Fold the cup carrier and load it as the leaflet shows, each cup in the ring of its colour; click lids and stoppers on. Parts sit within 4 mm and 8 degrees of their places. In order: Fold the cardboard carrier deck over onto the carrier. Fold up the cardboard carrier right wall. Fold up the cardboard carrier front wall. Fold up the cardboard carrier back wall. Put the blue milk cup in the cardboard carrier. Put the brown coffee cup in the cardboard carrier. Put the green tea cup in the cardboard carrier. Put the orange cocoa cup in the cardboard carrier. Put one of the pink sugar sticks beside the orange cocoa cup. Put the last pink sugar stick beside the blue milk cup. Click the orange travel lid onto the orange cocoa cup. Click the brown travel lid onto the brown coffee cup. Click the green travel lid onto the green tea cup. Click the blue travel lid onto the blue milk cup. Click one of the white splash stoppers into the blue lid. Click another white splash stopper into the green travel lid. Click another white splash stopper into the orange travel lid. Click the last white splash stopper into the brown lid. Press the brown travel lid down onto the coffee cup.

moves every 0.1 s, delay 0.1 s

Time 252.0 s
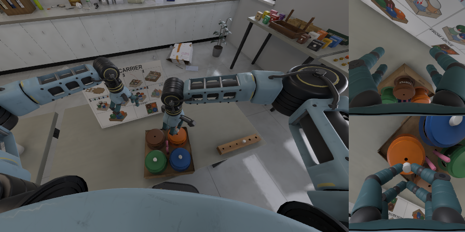C556 R499616316500600500446500416009t519488630i519513631m481505628r481493628e573546301 L441617343500600500563500578079t519548631i519453631m481452631r481548631e389553287 E506556

R501508499
R501515500
R501520500
R502519500
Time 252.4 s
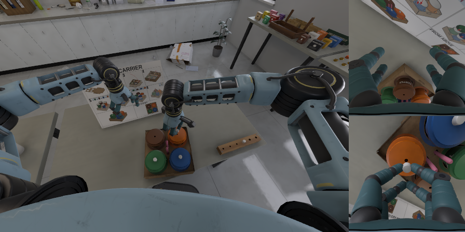C556 R499619317500600500446500416009t519488630i519513631m481505628r481493628e573547301 L441617343500600500563500578079t519548631i519453631m481452631r481548631e389553287 E506556

R501515500
R501511499
hold
hold
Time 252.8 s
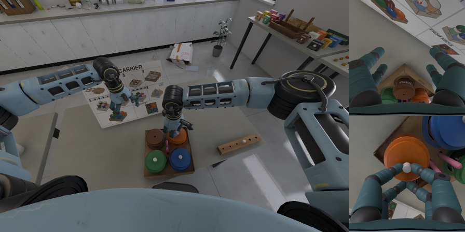C556 R499625317500600500446500416009t519488630i519513631m481505628r481493628e572549301 L441617343500600500563500578079t519548631i519453631m481452631r481548631e389553287 E506556

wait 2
R501501499
R501502499
hold
R501501499t500508497i500486494m500493497r500507497
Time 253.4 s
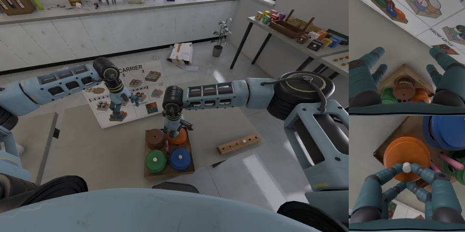C556 R499625317500600500446500416009t519488630i519513631m481505628r481493628e572550301 L441617343500600500563500578079t519548631i519453631m481452631r481548631e389553287 E506556

Rt500503499i500495498m500498499r500502499
Rt500499500i500501500m500501500r500499500
Rt500497500i500503500m500503500r500497500
Rt500495500i500505500m500504500r500496500
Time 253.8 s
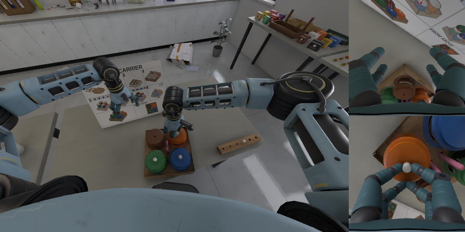C556 R500625317500600500446500416011t519487631i519514631m481506628r481492628e572550301 L441617343500600500563500578079t519548631i519453631m481452631r481548631e389553288 E506556

Ri500504500m500504500
hold
Ri500503500
R501499499t500498500
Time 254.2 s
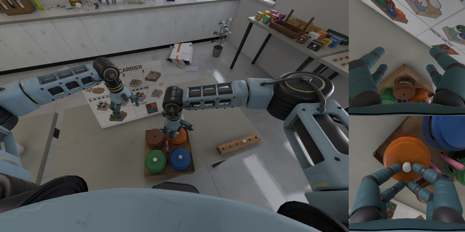C556 R500625317500600500446500416019t519483630i519518630m481510628r481488628e572550301 L441617343500600500563500578079t519548631i519453631m481452631r481548631e389553288 E506556

R501492499
R501485499i500502501
R501485499i500500501m500504501r500498501
R501490498m500506502r500496502
Rm500507502r500494502
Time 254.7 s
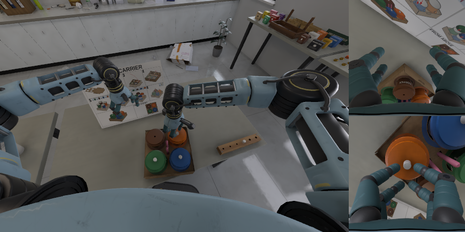C556 R500622317500600500446500416023t519481630i519520631m481511628r481488628e572548301 L441617343500600500563500578079t519548631i519453631m481452631r481548631e389553287 E506556

Rt500500501r500495502
Rm500504501
Rt500504501i500495500m500497501r500503501
R500500499t500505500m500497501
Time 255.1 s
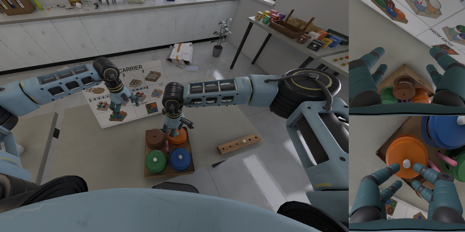C556 R500621317500600500446500416022t519481631i519519631m481518630r481482631e572548301 L441617343500600500563500578079t519548631i519453631m481452631r481548631e389553287 E506556

Rt500506500i500495500m500496501
Rt500506500i500495500m500495500r500505500
R501500499t500506500i500495500m500495500r500505500
Rt500506500i500495500m500494500r500505500
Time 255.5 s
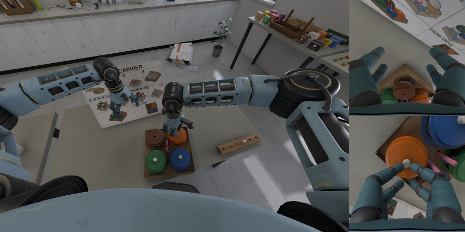C556 R499621317500600500446500416009t519488631i519513631m481513631r481487631e572548301 L441617343500600500563500578079t519548631i519453631m481452631r481548631e389553287 E506556

Rt500506500i500495500m500495500r500505500
Rt500505500i500495500m500495500r500505500
Rt500502500m500497500r500503500
R501500499t500505497i500493497m500493497r500506497
R501503499t500505497i500493497r500506497
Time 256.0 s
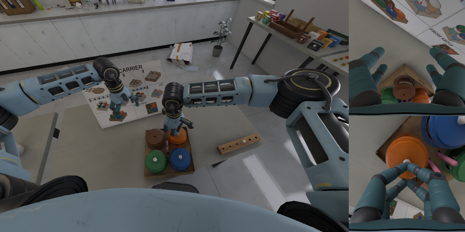C556 R499621317500600500446500416000t519494632i519508632m481507632r481493631e572548301 L441617343500600500563500578079t519548631i519453631m481452631r481548631e389553287 E506556

R501506499t500505498
R501510499m500495498r500505498
R501512498
R501513498t500507497i500489495m500490496r500510496
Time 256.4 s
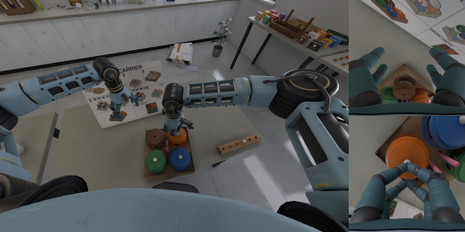C556 R499622317500600500446500416000t519495631i519507631m481506631r481493631e572549301 L441617343500600500563500578079t519548631i519453631m481452631r481548631e389553288 E506556

Rt500507497i500487494m500488495r500511495
Rt500508497i500486493m500487494r500512494
Rt500509497i500484493m500487493r500513494
R501512498500500501500m500485493r500515493
